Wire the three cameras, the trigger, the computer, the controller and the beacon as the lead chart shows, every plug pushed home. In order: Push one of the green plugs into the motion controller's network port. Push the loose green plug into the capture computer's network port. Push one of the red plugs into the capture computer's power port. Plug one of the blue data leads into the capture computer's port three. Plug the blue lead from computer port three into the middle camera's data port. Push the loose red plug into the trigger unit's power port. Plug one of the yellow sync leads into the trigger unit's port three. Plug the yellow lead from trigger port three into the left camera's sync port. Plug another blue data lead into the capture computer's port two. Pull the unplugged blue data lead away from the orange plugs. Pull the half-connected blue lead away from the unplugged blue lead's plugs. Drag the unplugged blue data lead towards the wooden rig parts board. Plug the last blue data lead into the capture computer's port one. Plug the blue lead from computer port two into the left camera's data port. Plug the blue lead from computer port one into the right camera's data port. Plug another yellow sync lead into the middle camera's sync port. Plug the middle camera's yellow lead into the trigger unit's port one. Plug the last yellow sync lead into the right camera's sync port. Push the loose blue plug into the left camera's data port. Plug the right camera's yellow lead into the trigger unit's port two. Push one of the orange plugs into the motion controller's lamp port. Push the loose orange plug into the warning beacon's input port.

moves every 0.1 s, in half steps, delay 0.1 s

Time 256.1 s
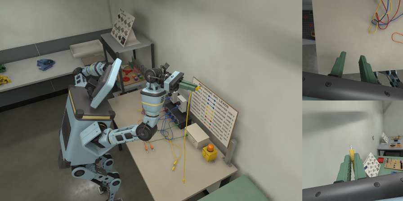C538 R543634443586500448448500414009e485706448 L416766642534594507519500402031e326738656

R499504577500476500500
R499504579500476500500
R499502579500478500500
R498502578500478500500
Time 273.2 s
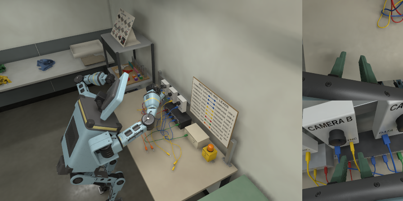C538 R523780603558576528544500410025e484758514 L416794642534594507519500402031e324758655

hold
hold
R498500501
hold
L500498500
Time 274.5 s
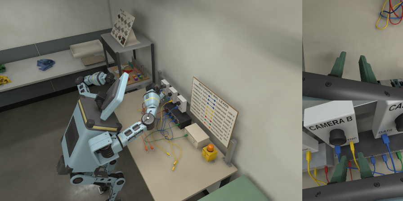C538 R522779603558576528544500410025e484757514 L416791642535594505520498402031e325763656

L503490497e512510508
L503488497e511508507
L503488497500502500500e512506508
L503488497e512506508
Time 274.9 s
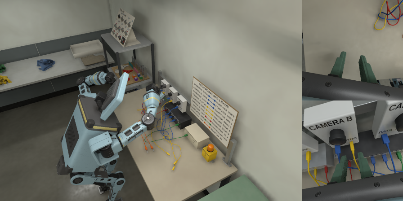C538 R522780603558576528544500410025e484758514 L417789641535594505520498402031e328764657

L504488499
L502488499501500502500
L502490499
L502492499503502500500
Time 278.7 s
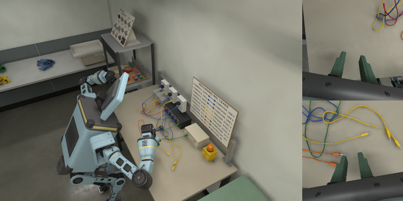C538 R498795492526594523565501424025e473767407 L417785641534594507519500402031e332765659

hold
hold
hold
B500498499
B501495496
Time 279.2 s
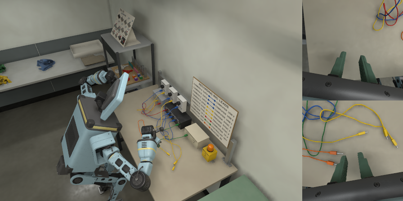C538 R498795491526594523565500424025e473767406 L417785641533594507519500402031e332765659

B501489492
B502483488
R500502497 B503478485
B503474482
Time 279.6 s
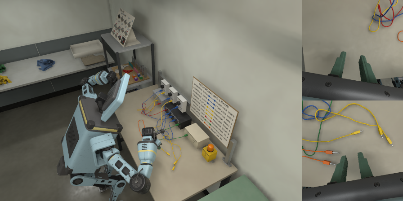C538 R500795483527594522563500423025e473767397 L423785635534594506516500401031e340765654

B503470479
B503467476
B504465475
B504464474
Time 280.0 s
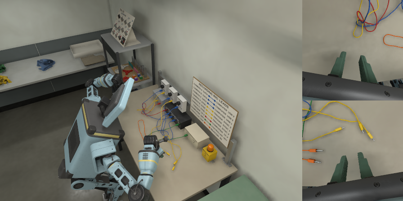C538 R504795463528594520558500419025e472767379 L438785620534594504510500400031e357765644

B504464474
B504464474
B504466475
B503468477
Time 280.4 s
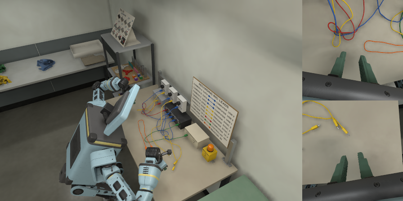C538 R508795440529594518552500414025e469767358 L454785601534594501502500400031e375765632

B503471480
B503476483
B502481486
B502486489
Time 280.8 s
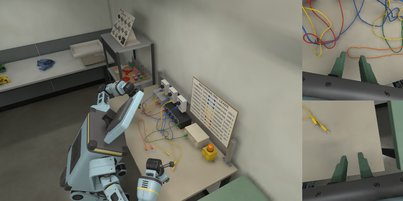C538 R510795421530594516547500411025e466767344 L465785586534594499496501400031e387765622

B501491493
hold
hold
hold
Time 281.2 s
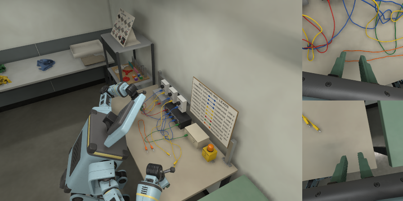C538 R510795416531594516545500411025e465767340 L468785581534594499494501400031e390765620

hold
hold
L508498485500502500494
L518498469499504498500
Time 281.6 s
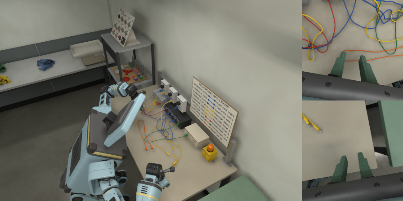C538 R510795417531594516545500411025e465767341 L468785582534594498494500400029e391765620

L534502445499508496500
L544508426498514494500
L551518415497520490500
L553530414495524488500
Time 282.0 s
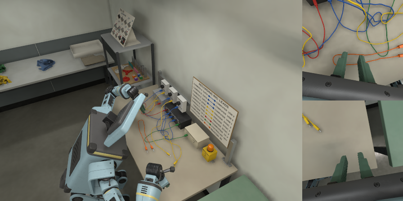C538 R510795417531594516545500411025e465767341 L476786569537593494486499401025e407769620

L553534411494528487500
L553534411494528487500e572524483
L553534411494528487500
L551534409494526487500
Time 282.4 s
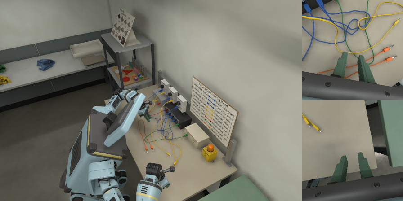C538 R510795417531594516545500411025e465767341 L487793550543589483467498406025e424775616

L550536410494526487500
L551534412494526487500
L551534412494528487500
L551534412494528487500e562536458
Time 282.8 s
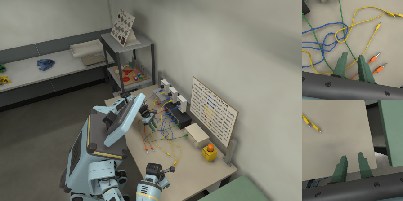C538 R510795417531594516545500411025e465767341 L497801530546584470449498414025e439784608

L551534412495526488500e559534458
L551534415495524488500e556534452
L549532419495520491500e551532452
L543530430496514493500
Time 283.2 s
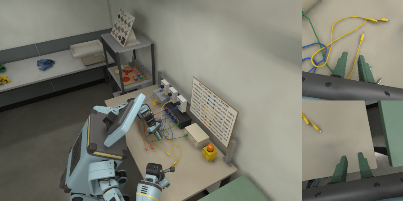C538 R510795417531594516545500411025e465767341 L508808511546579459433500425025e451791598

L531520450498508494500
L518512472499504498500
L509506489
L503502497
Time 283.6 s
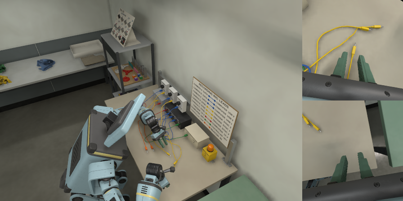C538 R510795417531594516545500411025e465767341 L513812501545577455429500429025e456794592

hold
hold
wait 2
L500500503
hold
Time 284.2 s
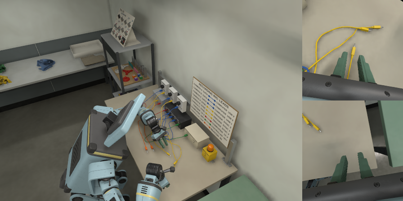C538 R510795417531594516545500411025e465767341 L514812501545577455429500429025e456794592

hold
hold
L506514492499502498500
L513528484499504498500
L518544474500506500500
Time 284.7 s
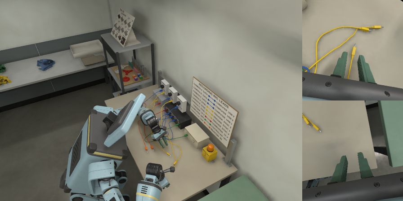C538 R510795417531594516545500411025e465767341 L514814501545576454428500430025e456796591

L522550471500506500500
L516544476500506500500
L510528484
L506522492
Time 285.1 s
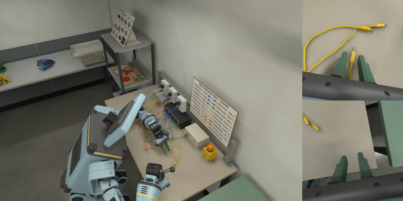C538 R510795417531594516545500411025e465767341 L518823495543577452426500433025e458800587

L506520492
L505518493
L503516495
hold
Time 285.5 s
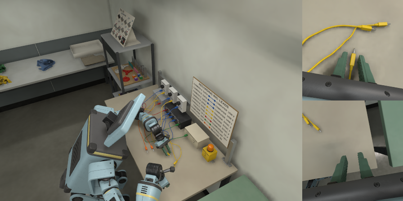C538 R510795417531594516545500411025e465767341 L519825494544576452426500433025e458802586

hold
hold
L502508499
L500502500
L497502503
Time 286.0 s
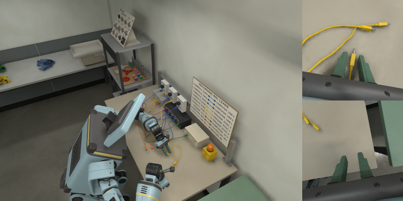C538 R510795417531594516545500411025e465767341 L519825494543576452426500433025e458801586

L492504506
hold
hold
L497504503500500500475
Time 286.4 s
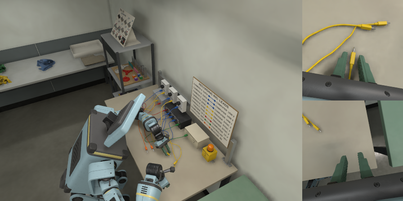C538 R510795417531594516545500411025e465767341 L519825495543576452425500433025e457802586

hold
hold
hold
hold
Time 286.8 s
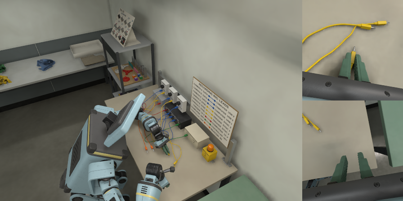C538 R510795417531594516545500411025e465767341 L518825495544576451425500433009e457802587

hold
L498484504
L494460508e506472510
L492432512
L489418518500498500500
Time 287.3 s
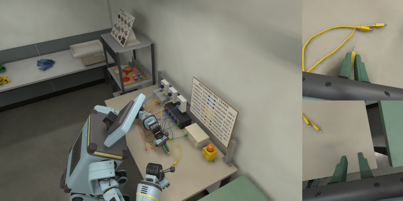C538 R510795417531594516545500411025e465767341 L517820496544576452426500433009e457799588

L485418531498490501500
L479428549500480503500
L475440563501472502500
L473448573500468500500
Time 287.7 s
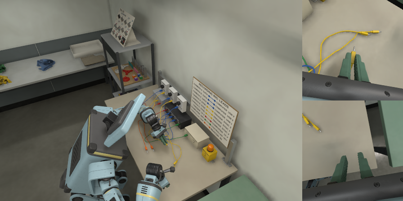C538 R510795417531594516545500411025e465767341 L513802506549576458435500424009e456789594

L471454577500466500500
L471456577500464500500e461464541
L471456577501464502500
L471458580501466502500
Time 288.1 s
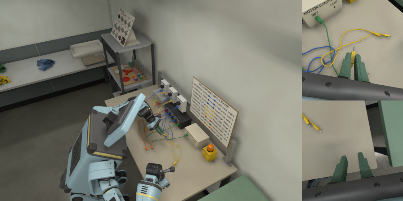C538 R510795417531594516545500411025e465767341 L507792523558576472457500410009e447782603

L469470584500470500500
L466484587500474500500
L467492588500478500500
L467496588501478502500
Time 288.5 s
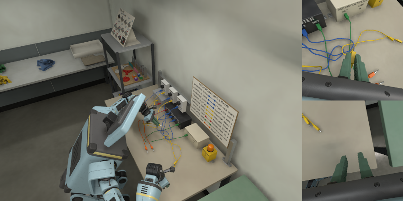C538 R510795417531594516545500411025e465767341 L500788541563576484476500403009e433778612

L467496588501480502500
L467498588500480500500e401476529
L467498591500480500500e396472523
L466496589500480500500e395470516
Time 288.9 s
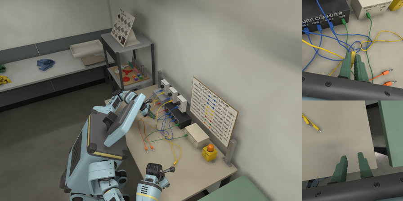C538 R510795417531594516545500411025e465768341 L493787560564576494491500400009e412774619

L467496588500480500500e399468507
L467498588500478500500e401466500
L466498589501478502500
L466498589503480500500
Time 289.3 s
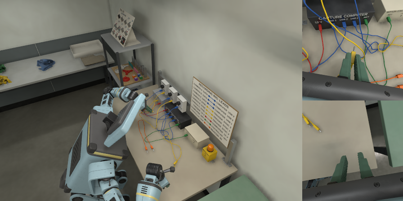C538 R510795417531594516545500411025e465767341 L487787577565576503505500400009e395768620

L466496589502480499500
L466496589500480500500
L466498589500480500500
L466500589500480500500
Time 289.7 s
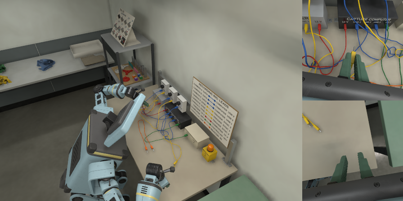C538 R510795417531594516545500411025e465767341 L479786599563576513521500402009e373759616

L464506588500482500500e445482476
L466512587501486502500
L466516587501490502500
L466518587500490500500
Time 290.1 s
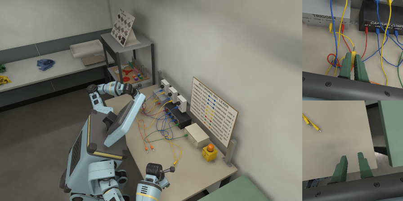C538 R510795417531594516545500411025e465767341 L472788617561577520531500405009e362755611

L466518587500490500500
L467518585502490499500e478498487
L467520585502490499500e484502490
L467518585501490502500e490502495
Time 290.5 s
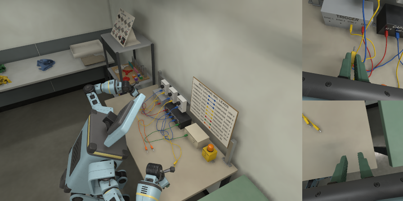C538 R510795417531594516545500411025e465767341 L466792634560576524537500407009e358754608

L472518587501490502500e500502500
L486516585500490500500e513508510
L525520576
L566520565
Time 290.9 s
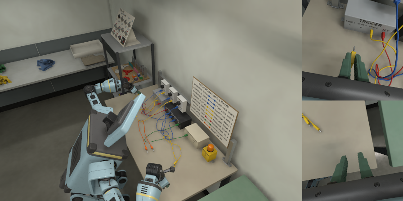C538 R510795417531594516545500411025e465767341 L462796652558576528543499410009e357755608

L588534557
L585546551
L562566536
L537578521
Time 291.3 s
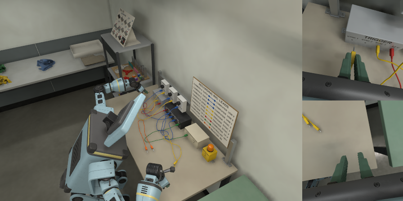C538 R510795417531594516545500411025e465767341 L480806664558577528543499410009e378763618

L516566507
L506542500
L502518499
hold
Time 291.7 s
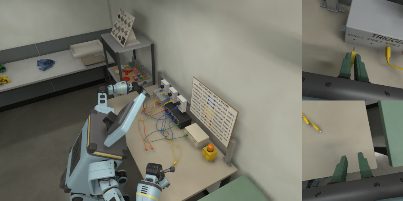C538 R510795417531594516545500411025e465767341 L483816666558576528544500410009e381765618

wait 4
L500500497
hold
hold
hold
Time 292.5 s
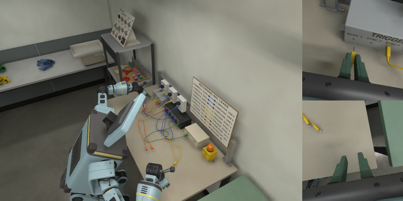C538 R510795417531594516545500411025e465767341 L483816665558576528544500410009e381765618

L508506509
L514510517
L519508516500498500500
L516504510
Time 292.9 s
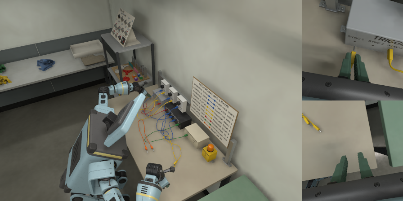C538 R510795417531594516545500411025e465767341 L485817668558576528544500410009e384767619

L515500508
L515500508
L519502510502500499500
L522504510503500497500
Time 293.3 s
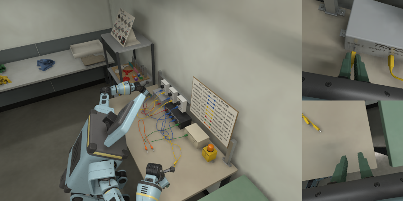C538 R510795417531594516545500411025e465767341 L488817669558576529544500410009e388769620

L523504512502500496500
L520506512502500496500
L519506510
hold
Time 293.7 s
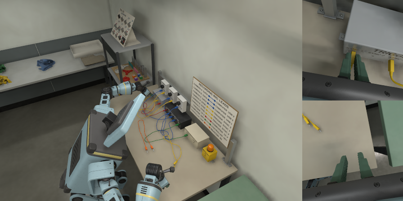C538 R510795417531594516545500411025e465767341 L490817670559575529544500410009e389770620

hold
L508504506
L503502503502500499500
L500500500
L497500500500500500500
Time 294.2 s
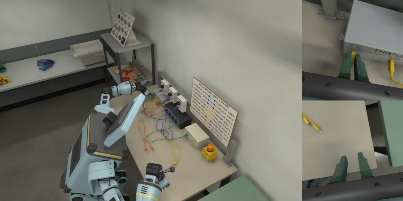C538 R510795417531594516545500411025e465767341 L490817670559575529544500410009e389769620

hold
L499498498
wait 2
L497498500498500501516
hold
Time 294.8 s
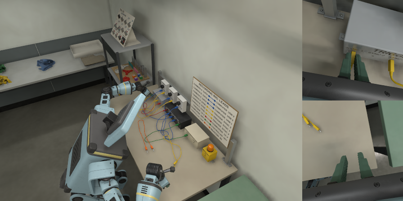C538 R510795417531594516545500411025e465767341 L490817670559575529544500410009e389769620

hold
hold
L496496495
L488488492
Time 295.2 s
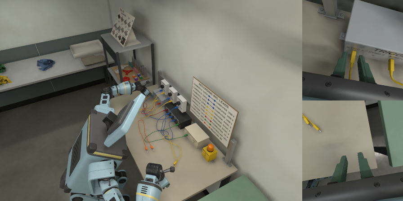C538 R510795417531594516545500411025e465767341 L490817670559576529544499410025e388769620

L475476489
L466466484
L469468485
L478478487
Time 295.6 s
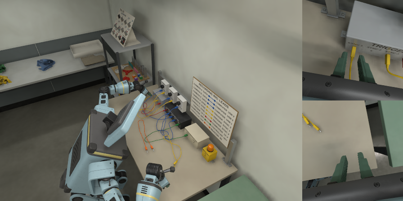C538 R510795417531594516545500411025e465767341 L484811667559576529544500410025e381765618

L489488493
hold
hold
hold
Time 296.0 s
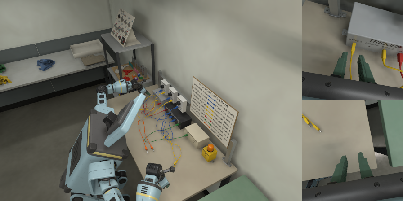C538 R510795417531594516545500411025e465767341 L482809666559576529544500410025e380764618

L481498490
L459496480e454486486
L432492466
L420490452502502499500
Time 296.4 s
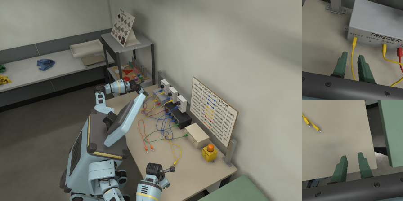C538 R510795417531594516545500411025e465767341 L474808662559576529544500410025e371761615

L426492431501510502500
L449494412500520500500
L488498403498530501500
L521498398498536501500
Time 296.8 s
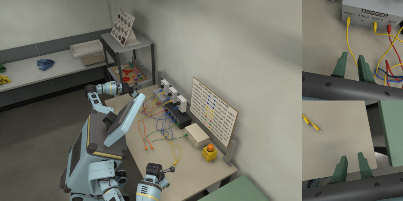C538 R510795417531594516545500411025e465767341 L463807645562575522533501405025e357754608

L540500398498540501500e508512506
L544500400500540500500e515516511
L544500400499540498500e523516515
L541500400497538500500e527514516
